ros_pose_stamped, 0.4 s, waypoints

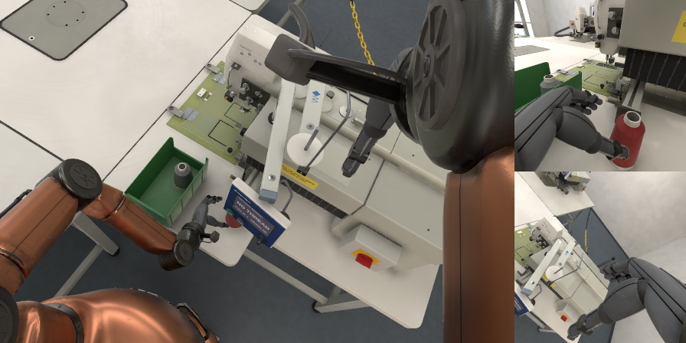R 410 -124 866, 0 0 -100, 100 0 0, 81, tips 13 -10 103, 18 89 104, 3 90 105, -11 90 102. L 486 38 127, 59 -52 -61, -66 -75 0, 72, tips 13 2 105, 18 -82 106, 3 -83 105, -11 -83 102. Camera 188 -84 1121, 43 9 -90, 49 -86 15
right_pose: {position: {x: 0.4104, y: -0.1244, z: 0.8658}, orientation: {x: 0.707, y: 0.707, z: 0.000, w: 0.000}}
right_gripper: {position: 0.0806}
right_thumb: {thumb_x: 0.0125, thumb_y: -0.0103, thumb_z: 0.1033}
right_index: {index_x: 0.0178, index_y: 0.0890, index_z: 0.1043}
right_middle: {middle_x: 0.0033, middle_y: 0.0896, middle_z: 0.1053}
right_ring: {ring_x: -0.0106, ring_y: 0.0899, ring_z: 0.1022}
left_pose: {position: {x: 0.4859, y: 0.0381, z: 0.1272}, orientation: {x: 0.839, y: -0.320, z: 0.412, w: 0.154}}
left_gripper: {position: 0.0723}
left_thumb: {thumb_x: 0.0126, thumb_y: 0.0024, thumb_z: 0.1051}
left_index: {index_x: 0.0175, index_y: -0.0820, index_z: 0.1057}
left_middle: {middle_x: 0.0034, middle_y: -0.0830, middle_z: 0.1052}
left_ring: {ring_x: -0.0105, ring_y: -0.0833, ring_z: 0.1024}

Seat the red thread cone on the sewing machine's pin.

right_pose: {position: {x: 0.4107, y: -0.1246, z: 0.8657}, orientation: {x: 0.707, y: 0.707, z: 0.000, w: 0.000}}
left_pose: {position: {x: 0.5233, y: 0.0061, z: 0.0826}, orientation: {x: 0.840, y: -0.319, z: 0.411, w: 0.155}}
left_gripper: {position: 0.0727}
left_thumb: {thumb_x: 0.0125, thumb_y: 0.0035, thumb_z: 0.1046}
left_index: {index_x: 0.0176, index_y: -0.0828, index_z: 0.1052}
left_middle: {middle_x: 0.0034, middle_y: -0.0823, middle_z: 0.1052}
left_ring: {ring_x: -0.0106, ring_y: -0.0829, ring_z: 0.1024}
